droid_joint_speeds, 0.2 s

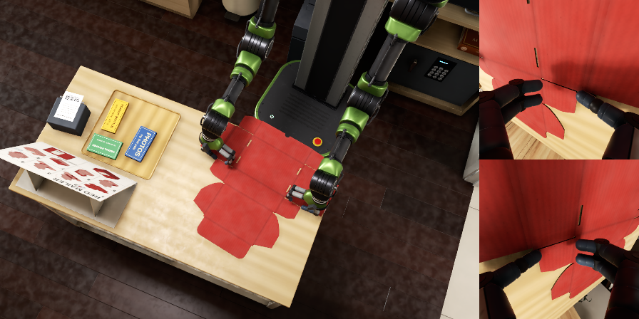R joints -6 22 74 -11 -86 -84, 637 -119 788, 15 49 -86, -10 87 48, 46, tips 0 -33 130, 12 30 130, -12 30 130. L joints 3 21 75 -10 -85 -92, 634 203 788, 16 -49 -86, 8 87 -48, 45, tips 0 32 129, 12 -30 130, -12 -30 130. Torso joints 613. Base. Camera 1128 228 2548, -28 -16 -95, -52 85 1

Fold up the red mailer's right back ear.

[0.06, 0.12, -0.12, 0.01, 0.01, -0.06, 0.64, 0.000, 0.000, 0.000, 0.000, 0.000, 0.000, 0.000, 0.000, 0.000, 0.06, 0.10, -0.09, 0.01, -0.01, -0.03, 0.63, 0.000, 0.000, 0.000, 0.000, 0.000, 0.000, 0.000, 0.000, 0.000, 0.000, 0.000, 0.000, 0.00]
